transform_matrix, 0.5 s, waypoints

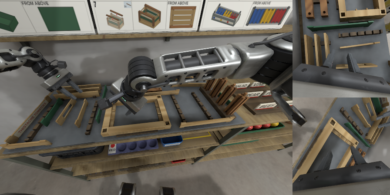R 364 124 126, 24 44 -87, 40 77 50, 58. L 461 393 87, 1 -45 -90, -99 11 -6, 38. Base. Camera 121 7 425, 71 6 -70, 8 -100 0
right matrix: -0.885 0.403 0.235 0.364 0.466 0.768 0.439 0.124 -0.004 0.498 -0.867 0.126; gripper: 0.058
left matrix: -0.120 -0.993 0.005 0.461 -0.889 0.105 -0.446 0.393 0.442 -0.058 -0.895 0.087; gripper: 0.038
base: 0.000 0.000 0.000

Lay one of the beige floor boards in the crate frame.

right matrix: -0.885 0.403 0.235 0.364 0.466 0.768 0.439 0.124 -0.003 0.498 -0.867 0.126
left matrix: 0.174 -0.979 0.109 0.504 -0.838 -0.205 -0.506 0.418 0.517 -0.003 -0.856 0.083; gripper: 0.030
